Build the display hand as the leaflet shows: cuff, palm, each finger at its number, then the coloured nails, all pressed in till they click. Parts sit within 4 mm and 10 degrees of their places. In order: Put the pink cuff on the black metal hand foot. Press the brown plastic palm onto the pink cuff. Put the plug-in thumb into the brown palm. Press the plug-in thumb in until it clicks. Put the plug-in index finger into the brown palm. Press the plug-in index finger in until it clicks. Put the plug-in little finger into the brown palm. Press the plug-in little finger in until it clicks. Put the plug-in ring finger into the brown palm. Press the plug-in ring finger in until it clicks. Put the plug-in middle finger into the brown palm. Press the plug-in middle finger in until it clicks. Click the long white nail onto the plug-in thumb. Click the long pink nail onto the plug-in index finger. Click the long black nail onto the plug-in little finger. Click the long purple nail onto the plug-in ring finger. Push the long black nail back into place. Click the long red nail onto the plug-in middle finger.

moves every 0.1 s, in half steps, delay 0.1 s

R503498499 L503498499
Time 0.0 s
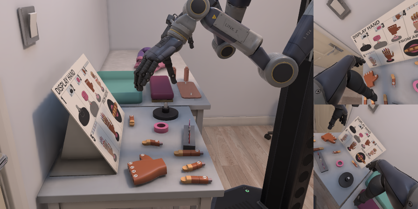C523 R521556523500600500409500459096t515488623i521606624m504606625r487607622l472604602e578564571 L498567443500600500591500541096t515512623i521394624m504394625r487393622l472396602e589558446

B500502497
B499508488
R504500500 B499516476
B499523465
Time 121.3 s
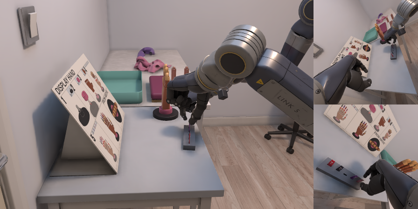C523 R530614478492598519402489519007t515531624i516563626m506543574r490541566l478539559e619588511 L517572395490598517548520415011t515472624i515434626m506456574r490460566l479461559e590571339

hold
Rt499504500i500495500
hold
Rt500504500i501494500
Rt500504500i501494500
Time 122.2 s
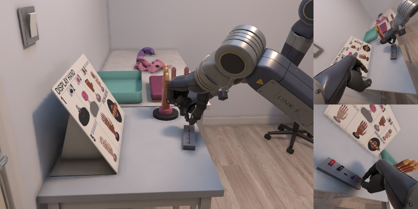C523 R530614478492598519402489519000t515537624i516552626m506543574r490541566l478539559e619588511 L517572395490598517548520415011t515472624i515434626m506456574r490460566l479461559e590571339

Rt500501499i500498499
R501498503t501505498i501493498m500500498r500500499l501500499
R501494503t501509497i502488496m500500497r500500497l501500497
R504490501t501510497m500500497
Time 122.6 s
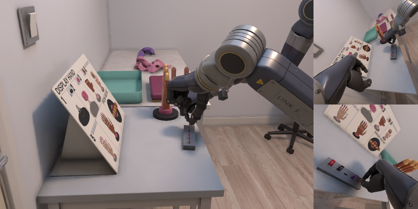C523 R530613478492598519403489519000t515539624i517551625m506544573r490541565l479539559e619588511 L517572395490598517548520415011t515472624i515434626m506456574r490460566l479461559e590571339

R504488501m500500497r500500497
R502488501t501511496i502490496m500500497r500500497l500500498
R500482504m500500497l501500498
R498470510m500500497r500500497l501501498
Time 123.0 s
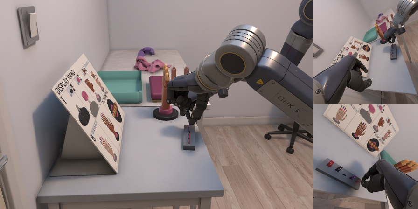C523 R530611478492598519402489519000t515539624i517550625m506544570r490541561l479540556e618587512 L517572395490598517548520415011t515472624i515434626m506456574r490460566l479461559e590571339

R494454521500496500500t502510497m500500497r500501497l500501498e478486524
R490436537498492499500
R485424552499490497500m500500497r500501497l500500498
R482422559501488498500
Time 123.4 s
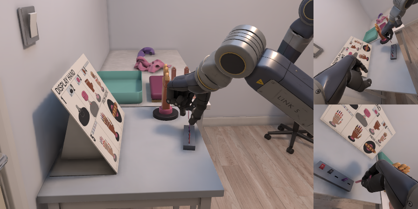C523 R528599484492598518402489515000t515539624i517550625m507544566r490541558l479541553e612583518 L517572395490598517548520415011t515472624i515434626m506456574r490460566l479461559e590571339

R481422563500486500500m500501497l500501498
R479424567500486500500r499501499e475462550
R479426569500490500500
R478430571500494500500
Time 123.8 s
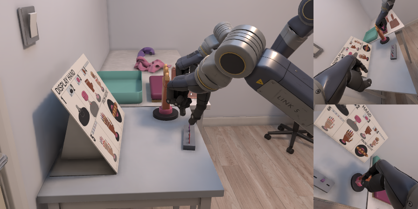C523 R523582499491598518401490505000t515539624i517550625m507545563r490542556l478541551e607575528 L517572395490598517548520415011t515472624i515434626m506456574r490460566l479461559e590571339

R475432572500496500500
R473434573
R471442572
R468452567
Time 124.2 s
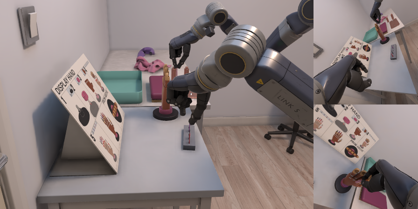C523 R517568514491598517401490503000t515539624i517550625m507545563r490542556l478542551e601566536 L517572395490598517548520415011t515472624i515434626m506456574r490460566l479461559e590571339

R471464555
R478480537e492476516
R489492519
hold
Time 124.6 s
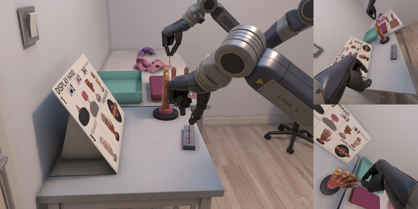C523 R511562525491598517401490503000t515539624i517550625m507545563r490542556l478542551e599561540 L517572395490598517548520415011t515472624i515434626m506456574r490460566l479461559e590571339

R502500501
hold
hold
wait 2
Rt503510496
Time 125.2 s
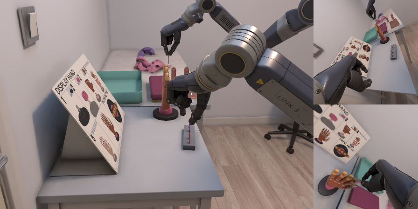C523 R511562525491598517401490503000t515539624i517550625m507545563r490542556l478542551e599561540 L517572395490598517548520415011t515472624i515434626m506456574r490460566l479461559e590571339

R503500499
hold
hold
hold
R500502500503496503500
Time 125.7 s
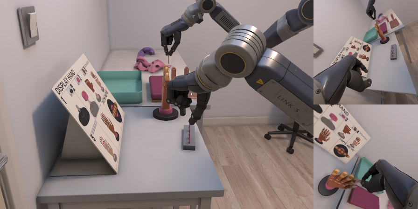C523 R511562525490598517401490503000t516539624i517550625m507545563r490542556l478542551e599561540 L517572395490598517548520415011t515472624i515434626m506456574r490460566l479461559e590571339

R498504499504492506500
R498508499504492506500
R498512499
R498512499
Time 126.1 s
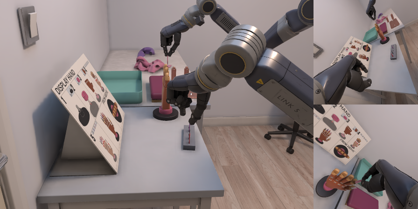C523 R510563525486597520401487498000t516539624i517550625m507545563r490542556l478542551e601563539 L517572395490598517548520415011t515472624i515434626m506456574r490460566l479461559e590571339

R497508501499500502500
R498508499
R500508500
R502508501
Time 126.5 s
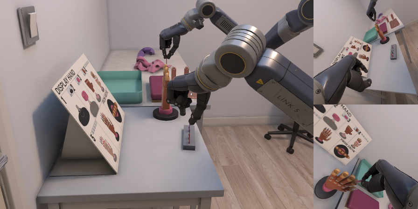C523 R509566525486597519401486498000t516539624i517550625m507545563r490542556l478542551e602564538 L517572395490598517548520415011t515472624i515434626m506456574r490460566l479461559e590571339

R504506501
R504506501
hold
hold
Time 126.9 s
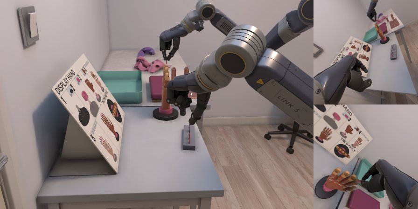C523 R509567525486597519401486498000t516539624i517550625m507545563r490542556l478542551e602565538 L517572395490598517548520415011t515472624i515434626m506456574r490460566l479461559e590571339

R502502501
hold
hold
R504502500500502500500t502511497i501489496
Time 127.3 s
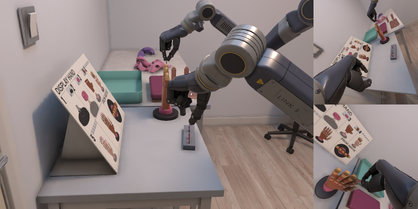C523 R509567525486597519401486498000t516539624i517550625m507545563r490542556l478542551e602565538 L517572395490598517548520415011t515472624i515434626m506456574r490460566l479461559e590571339

R504504500500504500500t502512496i501488495
R502506501
R502508501500502500500t503512496i502487495
R502510501
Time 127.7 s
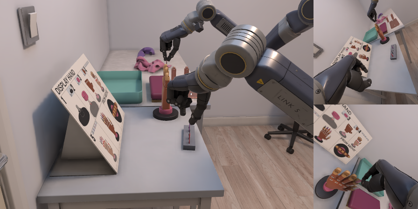C523 R509568525486597520401486500000t515540624i517550625m507545563r490542556l478542551e603565538 L517572395490598517548520415011t515472624i515434626m506456574r490460566l479461559e590571339

R502512501
R502514501
R502514501
R503514499
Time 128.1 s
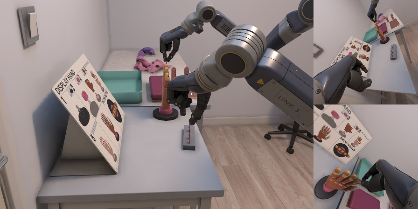C523 R509569525485597520401485500000t515540624i517551625m507545563r490542556l478542551e603566537 L517572395490598517548520415011t515472624i515434626m506456574r490460566l479461559e590571339

R502510501
R504508501
R504510501
R502508501
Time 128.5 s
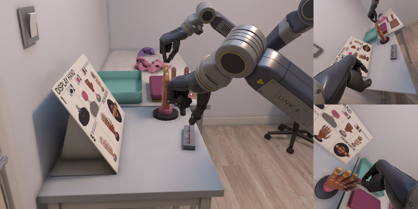C523 R509570525486597520401485500000t515540624i517551625m507545563r490542556l478542551e603567537 L517572395490598517548520415011t515472624i515434626m506456574r490460566l479461559e590571339

R502506501
R502504501
R502500501
hold
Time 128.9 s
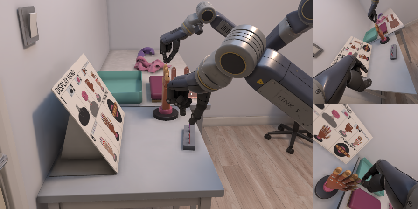C523 R509569525486597520401486500000t515540624i517551625m507545563r490542556l478542551e603566537 L517572395490598517548520415011t515472624i515434626m506456574r490460566l479461559e590571339

hold
R504502500t503509497i502490496
Rt501503499i501497499
Rt500499500i500501500
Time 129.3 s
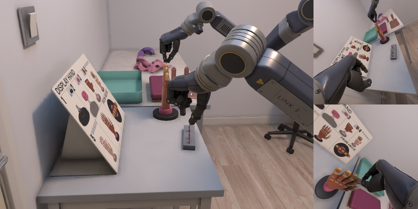C523 R509569525486597520401486500000t515540624i517551625m507545563r490542556l478542551e603566537 L517572395490598517548520415011t515472624i515434626m506456574r490460566l479461559e590571339

Rt500498500i500502500
Rt500497500i499503500
R502500501t500496500i499504500
Rt500491500i498510500m500501503r500500503l500500503
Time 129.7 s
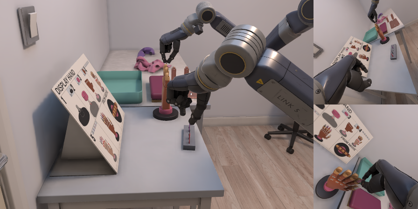C523 R509570525486597520401486500000t515537624i516554625m507545563r490542556l478542551e603566537 L517572395490598517548520415011t515472624i515434626m506456574r490460566l479461559e590571339

Rt500494500m500499504r500499504l500499503
Rt500497500i499506500m500499508r500500505l501498506
Rr500500504
Rm500501504r500500504l500500503
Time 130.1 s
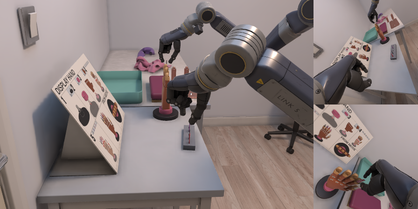C523 R509570525486597520401486500007t515531624i515562626m507544570r490542561l478540556e603566537 L517572395490598517548520415011t515472624i515434626m506456574r490460566l479461559e590571339

Rm500500502r500500502l500500502
R502496501m500500502r500500502
hold
R503496499m499500502l501500501
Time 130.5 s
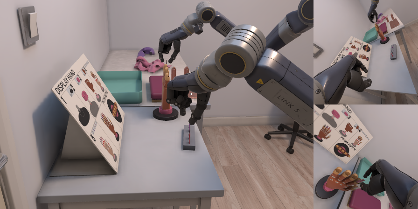C523 R509569525486597520401486500007t515531624i515562626m507544573r490542564l478540558e603566537 L517572395490598517548520415011t515472624i515434626m506456574r490460566l479461559e590571339

R504492500r500499501
R504486500m500500501
R512478492l500499501
R520472480500502500500r500499501
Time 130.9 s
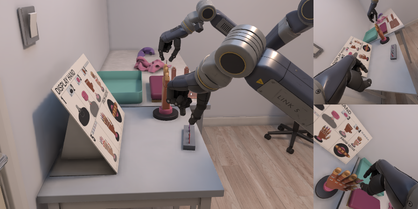C523 R510567524486597520401486500007t515531624i515562626m506544574r490541565l479539559e602565538 L517572395490598517548520415011t515472624i515434626m506456574r490460566l479461559e590571339

R532484459498506499500
R539502436499510497500e492508486
R536524420499512497500e491516478
R532542414499512497500
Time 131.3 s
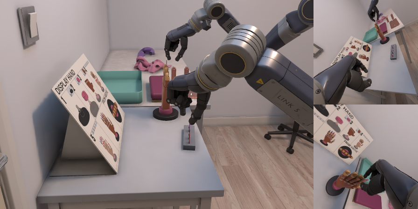C523 R517567511488597520401487507007t515531624i515562626m507544574r490540566l478539560e601567535 L517572395490598517548520415011t515472624i515434626m506456574r490460566l479461559e590571339

R527552412497512497500
R524554413497512497500
R521558414499512497500
R519560415498510499500
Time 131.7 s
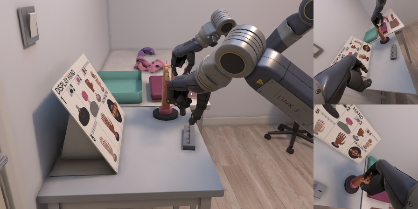C523 R521577494492598519402489515007t515531624i515562626m507544574r490540566l478539560e599572527 L517572395490598517548520415011t515472624i515434626m506456574r490460566l479461559e590571339

R518562417498506499500e496520460
R518562417e496516464
R517564419e497516463
R517564421
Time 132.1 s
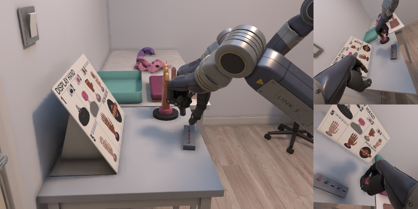C523 R525593473493598519402489519007t515531624i515562626m507544574r490540566l478539560e598578516 L517572395490598517548520415011t515472624i515434626m506456574r490460566l479461559e590571339

R515562426
R514558435
R511544453
R508528473
